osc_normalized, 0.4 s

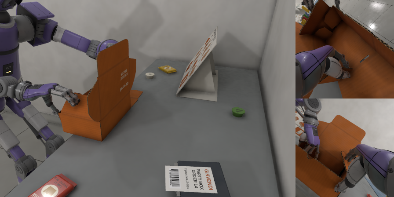R 538 -127 944, 63 21 -74, 70 24 67, 82, tips 14 -3 124, 20 95 125, 4 94 125, -12 95 122. L 603 95 866, 21 24 -95, -13 97 21, 0, tips 16 -35 127, 25 -48 120, 2 -44 83, -21 -118 119. Base. Camera 1082 -598 1336, -39 79 -47, 90 44 0

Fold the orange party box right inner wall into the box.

[0.037, 0.066, -0.040, -0.109, 0.211, 0.362, -0.44, 0.001, 0.006, 0.004, 0.006, 0.000, -0.001, 0.000, 0.000, 0.000, 0.000, 0.000, 0.000, 0.000, 0.000, 0.000, 0.000, 0.000, 0.000, 1.00, 0.000, 0.000, 0.000, 0.000, 0.000, 0.000, 0.000, 0.000, 0.000, 0.015, -0.003, -0.007, 0.000, 0.000, 0.000]
